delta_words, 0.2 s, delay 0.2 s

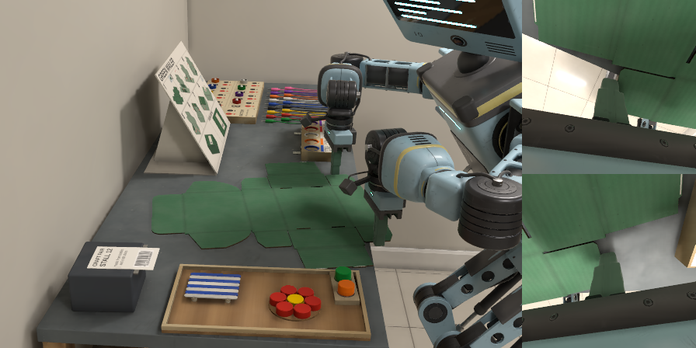R 207 652 1588, -1 100 2, -13 -3 99, 0. L 260 653 1210, 1 100 -1, -14 1 99, 0. Base. Camera 665, 1 39 92, 100 -2 0

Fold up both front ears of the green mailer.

R right 2 up 22 near 6 tipnear 1 open 1 L right 1 up 22 away 6 tipaway 1 open 1 B500500500
